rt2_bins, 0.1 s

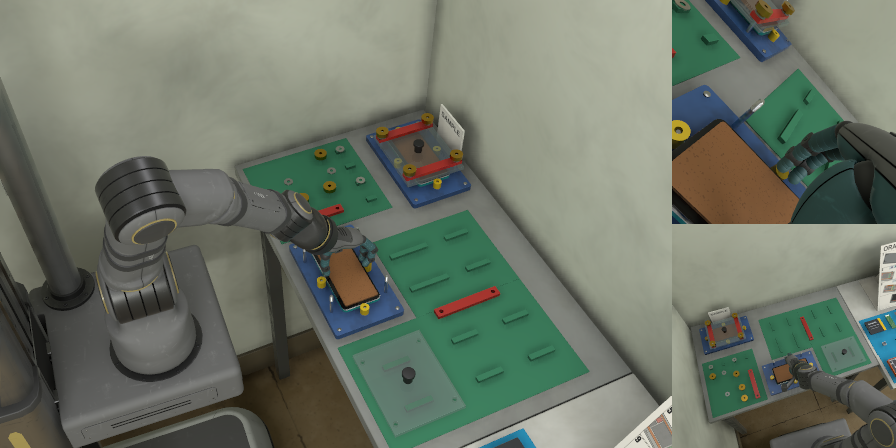R 405 38 844, 0 0 -100, 100 6 0, 58, tips 13 4 105, 18 75 105, 4 75 105. Base. Camera 89 -765 1923, 23 62 -75, 94 -35 0

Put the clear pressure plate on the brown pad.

0 128 128 128 128 128 128 70 128 128 128 128 128 128 128 128 128 128 128 128
